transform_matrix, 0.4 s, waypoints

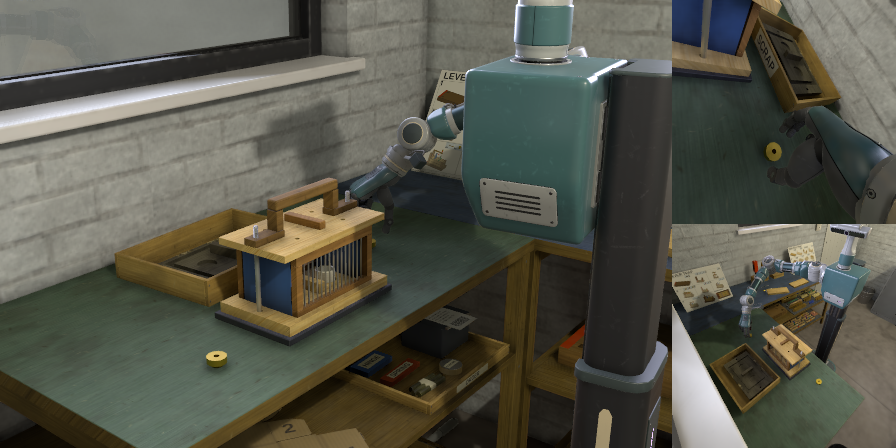R 516 -348 894, 1 -1 -100, 78 62 0, 58, tips 15 10 124, 24 83 125, 6 83 125, -10 40 66, -21 40 59. Base. Camera -316 1100 1486, 50 -80 -33, -85 -53 -1
matrix: -0.624 0.781 0.005 0.516 0.781 0.624 -0.010 -0.348 -0.011 -0.002 -1.000 0.894; gripper: 0.058; thumb: 0.015 0.010 0.124; index: 0.024 0.083 0.125; middle: 0.006 0.083 0.125; ring: -0.010 0.040 0.066; little: -0.021 0.040 0.059
base: 0.000 0.000 0.000

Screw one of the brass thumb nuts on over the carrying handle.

matrix: -0.624 0.781 -0.003 0.515 0.781 0.624 -0.013 -0.348 -0.008 -0.011 -1.000 0.870; gripper: 0.048; thumb: 0.015 0.014 0.125; index: 0.024 0.079 0.126; middle: 0.006 0.079 0.125
